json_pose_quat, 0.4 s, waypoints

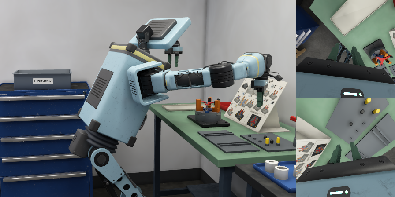R 568 -398 172, 0 0 -100, -74 -68 0, 30. L 455 359 307, 0 0 -100, 49 -87 0, 38. Base. Camera -570 -1829 487, 36 92 -17, 93 -36 1
{"right": {"position": [0.568, -0.398, 0.172], "rotation": [0.002, -0.915, 0.403, -0.001], "gripper": 0.030}, "left": {"position": [0.455, 0.359, 0.307], "rotation": [0.001, -0.967, -0.256, 0.001], "gripper": 0.038}, "base": [0.000, 0.000, 0.000]}

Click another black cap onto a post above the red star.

{"right": {"position": [0.569, -0.453, 0.106], "rotation": [-0.001, -0.895, 0.446, -0.001]}, "left": {"position": [0.455, 0.359, 0.306]}}
